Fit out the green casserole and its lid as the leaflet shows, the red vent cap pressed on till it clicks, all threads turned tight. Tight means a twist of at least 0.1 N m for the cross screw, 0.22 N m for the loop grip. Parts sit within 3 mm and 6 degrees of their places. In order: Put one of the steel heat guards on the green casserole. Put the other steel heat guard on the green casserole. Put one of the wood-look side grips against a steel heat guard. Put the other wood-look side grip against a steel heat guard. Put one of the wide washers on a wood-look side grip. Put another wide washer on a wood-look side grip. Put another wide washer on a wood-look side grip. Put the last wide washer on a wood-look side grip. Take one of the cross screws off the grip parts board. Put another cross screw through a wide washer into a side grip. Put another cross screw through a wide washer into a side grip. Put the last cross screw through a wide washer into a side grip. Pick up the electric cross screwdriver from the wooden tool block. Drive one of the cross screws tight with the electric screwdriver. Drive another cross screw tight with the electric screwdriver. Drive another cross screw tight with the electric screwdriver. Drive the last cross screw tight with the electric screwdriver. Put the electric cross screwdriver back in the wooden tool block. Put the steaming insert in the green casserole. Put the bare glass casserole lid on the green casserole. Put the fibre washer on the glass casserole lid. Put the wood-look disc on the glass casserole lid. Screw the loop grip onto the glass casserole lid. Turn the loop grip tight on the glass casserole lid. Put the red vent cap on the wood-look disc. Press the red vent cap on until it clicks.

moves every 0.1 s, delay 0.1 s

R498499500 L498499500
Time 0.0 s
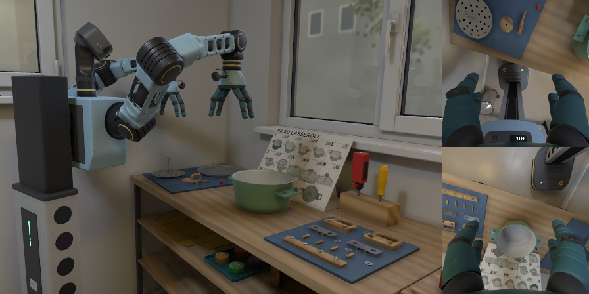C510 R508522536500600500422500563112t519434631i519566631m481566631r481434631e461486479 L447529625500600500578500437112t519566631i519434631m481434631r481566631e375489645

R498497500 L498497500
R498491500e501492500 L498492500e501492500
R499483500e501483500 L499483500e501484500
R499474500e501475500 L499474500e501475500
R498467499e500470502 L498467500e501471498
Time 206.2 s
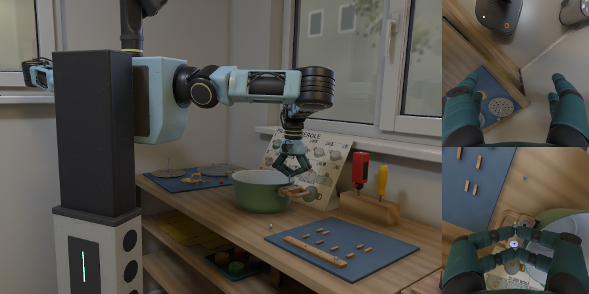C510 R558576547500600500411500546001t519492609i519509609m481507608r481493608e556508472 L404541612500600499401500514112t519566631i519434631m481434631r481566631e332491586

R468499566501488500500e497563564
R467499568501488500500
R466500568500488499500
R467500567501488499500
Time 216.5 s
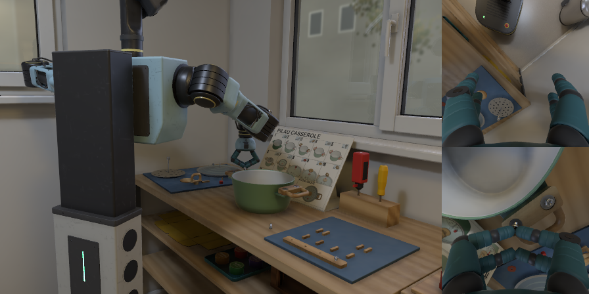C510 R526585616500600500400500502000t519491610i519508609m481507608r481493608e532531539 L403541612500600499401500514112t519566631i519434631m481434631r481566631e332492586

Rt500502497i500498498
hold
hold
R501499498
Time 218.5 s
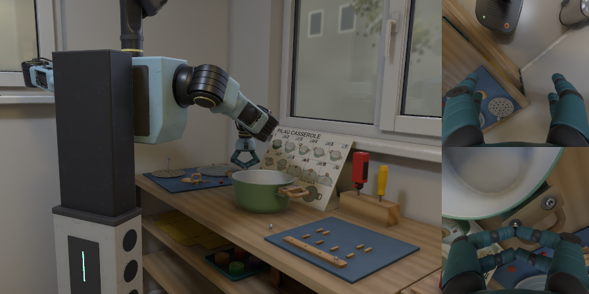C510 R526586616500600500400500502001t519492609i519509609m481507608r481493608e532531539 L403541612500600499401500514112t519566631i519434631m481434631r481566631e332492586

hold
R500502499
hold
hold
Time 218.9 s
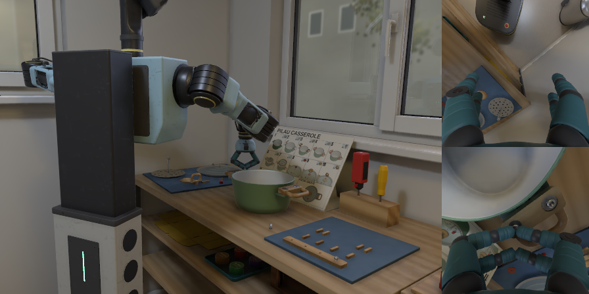C510 R526587616500600500400500502001t519492609i519509609m481507608r481493608e532531539 L403541612500600499401500514112t519566631i519434631m481434631r481566631e332492586

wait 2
Rt500501500i500499500
Rt500499500i500501500m500501500r500499500
Rt500496500i500504500m500504500r500496500
Rt500494500i500506500m500506500r500494500
Rt500494500i500506500m500507500r500493500
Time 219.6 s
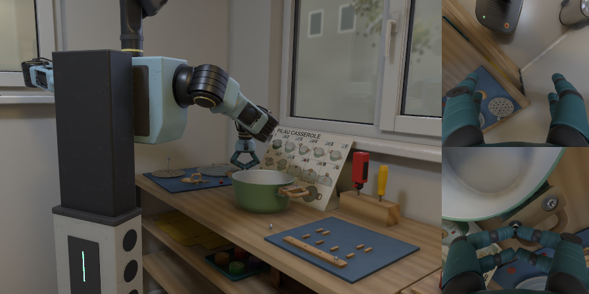C510 R526587616500600500400500502007t519489609i519511609m481510608r481490608e532531539 L403541612500600499401500514112t519566631i519434631m481434631r481566631e332492586

Rt500496500m500506501
Rr500496501
hold
hold
R501486497t500499500i500501500m500502500r500498500
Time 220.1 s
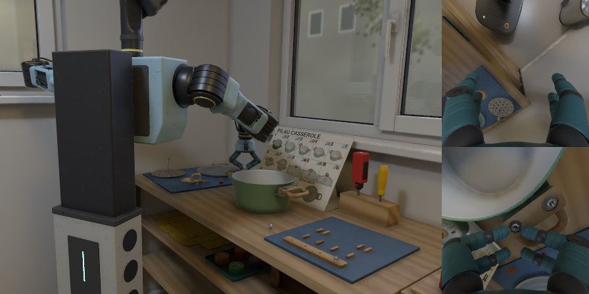C510 R526587616500600500400500502015t519485609i519515609m481515609r481485609e532531539 L403541612500600499401500514112t519566631i519434631m481434631r481566631e332492586

R502474492500501500500
R510470472500505500500t500499500i500501500m500501500r500499500
R518476449500509500500i500501500
R525486429500512500500
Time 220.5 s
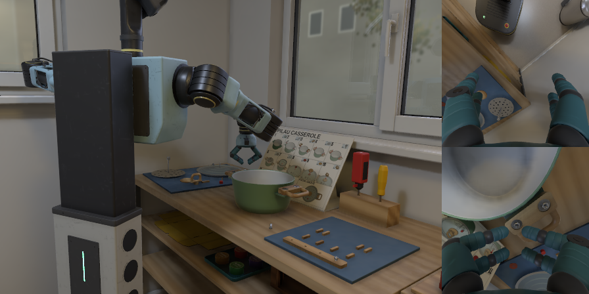C510 R528579610500600501400500507016t519484609i519516609m481517609r481483609e538531533 L403542612500600499401500514112t519566631i519434631m481434631r481566631e332492586

R529493418500514500500
R530497414499514500500
R530499413498515501500
R530500413498515501500
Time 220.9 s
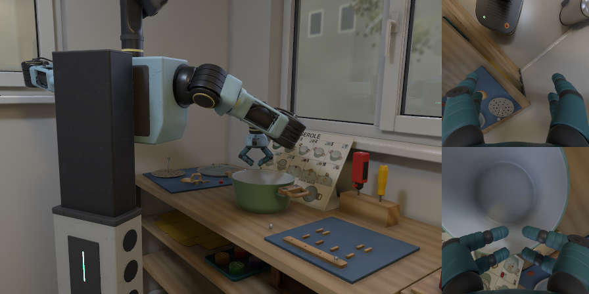C510 R537578584501600502402500522017t519484609i519517609m481517609r481483609e551532508 L403541612500600499401500514112t519566631i519434631m481434631r481566631e332492586

R530500412498515501500
R530500412498514500500
R529499412498514500500
R529500413498514501500
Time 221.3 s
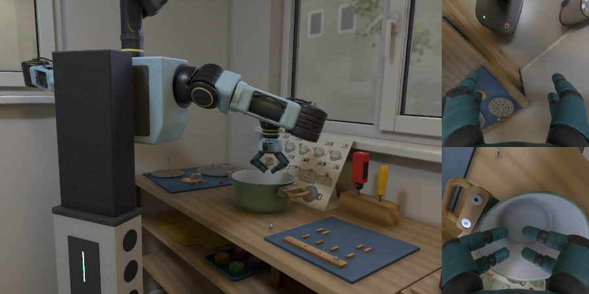C510 R547578556501600501407500538017t519484609i519517609m481517609r481483609e557518480 L404541612500600499401500514112t519566631i519434631m481434631r481566631e332492586

R529500413499514501500
R529503414499514501500
R529506414499515500500e469410467
R529511415499515500500e468433475
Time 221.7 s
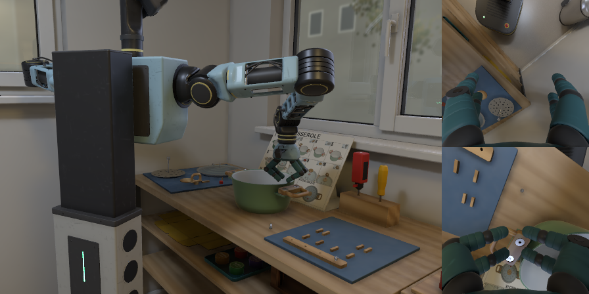C510 R556579529500600500414500551017t519484609i519517609m481517609r481483609e551485463 L403541612500600499401500514112t519566631i519434631m481434631r481566631e332491586

R529516416500515500500
R529522416500515500500
R529526417500515500500
R529528418499515500500
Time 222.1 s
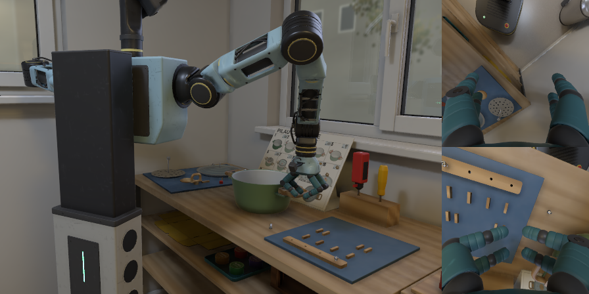C510 R565586502500600501424499565017t519484609i519517609m481517609r481483609e543473457 L403541612500600499401500514112t519566631i519434631m481434631r481566631e332491586

R528529419499515500500
R527530419499514499500
R526529422499514499500
R521527435499512499500
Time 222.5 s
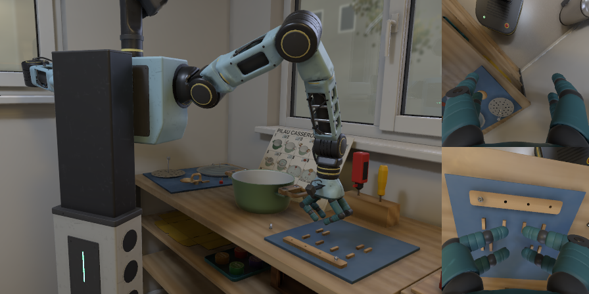C510 R573596477500600501435499576017t519484609i519517609m481517609r481483609e542475454 L404541612500600499401500514112t519566631i519434631m481434631r481566631e332491586

R516523451499509499500
R509516471
hold
R501503496499501500500
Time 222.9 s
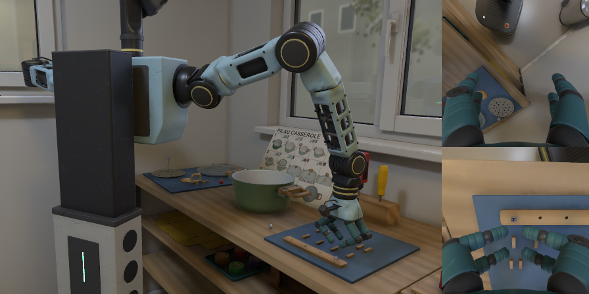C510 R577602464500600501441499581017t519484609i519517609m481517609r481483609e542480452 L404541612500600499401500514112t519566631i519434631m481434631r481566631e332491586

hold
hold
hold
hold
R499499499
